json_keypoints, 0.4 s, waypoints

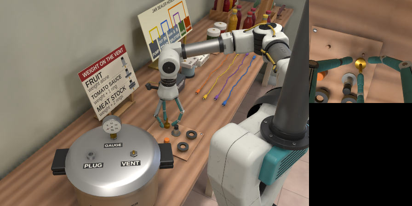R 519 -189 33, 0 0 -100, 7 -100 0, 39, tips 0 -27 199, 22 13 199, -22 13 199. Camera -148 408 822, 62 -49 -61, -62 -78 0
{"arm": {"points": [519.0, -188.9, 152.5, 517.1, -159.3, 32.5, 521.1, -218.6, 32.5], "thumb": [0.0, -27.0, 199.4], "index": [22.1, 12.7, 199.2], "middle": [-22.3, 13.0, 198.9]}}

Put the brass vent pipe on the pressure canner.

{"arm": {"points": [519.0, -190.0, 139.9, 517.5, -159.0, 19.9, 520.7, -220.4, 19.8], "thumb": [0.0, -26.0, 199.9], "index": [23.3, 13.3, 199.6], "middle": [-22.4, 12.8, 199.7]}}
